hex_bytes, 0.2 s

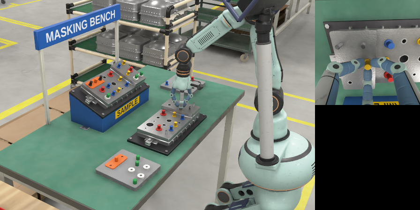R 138 856 1640, 0 100 0, -88 0 -47, 14, tips 0 -15 146, 13 8 146, -13 8 146. Base. Camera 949, 2 46 89, 100 -4 0

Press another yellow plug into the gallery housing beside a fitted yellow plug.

7C97DD72F7FF7FE81DDF18007EE7FD8128077FD7EC7FF806800800800
